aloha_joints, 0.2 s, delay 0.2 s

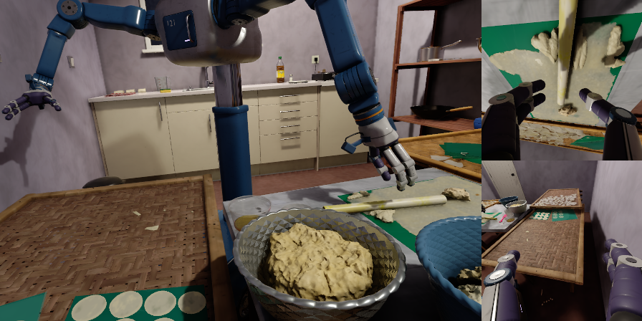R joints 113 44 82 64 -61 -58, 598 -317 248, 50 78 -37, 84 -55 -3, 126, tips 0 -75 146, 12 74 147, -12 74 147. L joints 103 67 64 -69 -29 34, 302 762 75, -16 38 -91, -77 -63 -13, 52, tips 0 36 146, 12 -33 147, -12 -33 147. Torso joints 788. Camera 989 829 321, -78 -56 -29, -57 82 -6
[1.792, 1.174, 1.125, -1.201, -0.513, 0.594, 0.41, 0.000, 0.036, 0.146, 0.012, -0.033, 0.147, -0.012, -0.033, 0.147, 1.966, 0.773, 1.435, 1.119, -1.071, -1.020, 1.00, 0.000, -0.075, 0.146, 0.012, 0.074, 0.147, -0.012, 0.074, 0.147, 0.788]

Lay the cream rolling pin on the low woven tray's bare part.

[1.478, 1.051, 0.936, -0.648, -0.395, 0.265, 0.26, 0.000, 0.023, 0.144, 0.012, -0.025, 0.146, -0.012, -0.025, 0.146, 1.965, 0.773, 1.435, 1.120, -1.072, -1.020, 1.00, 0.000, -0.075, 0.146, 0.012, 0.074, 0.147, -0.012, 0.074, 0.147, 0.788]
